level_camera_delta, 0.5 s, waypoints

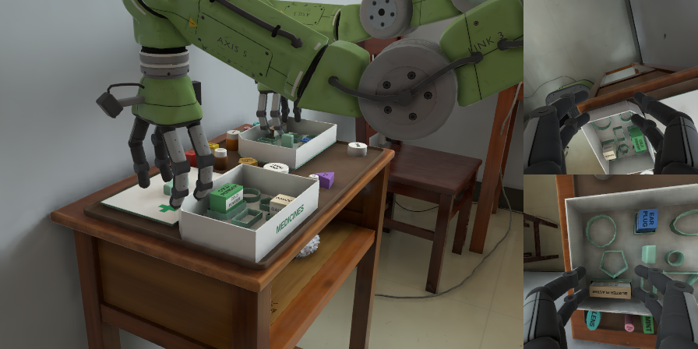R 58 353 1215, 20 98 5, -49 14 -86, 69, tips 18 -43 147, 18 42 147, -18 42 146, -18 -42 146. L -117 276 646, 0 100 0, -65 0 76, 64, tips 18 40 147, 18 -40 147, -18 -40 146, -18 40 146. Base. Camera 405, 1 37 93, 100 -2 0

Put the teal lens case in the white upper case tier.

R490461513500500500478t500513500i500488500m500488500r500512500 L501499499t500500500m500500500r500500500 B500500500
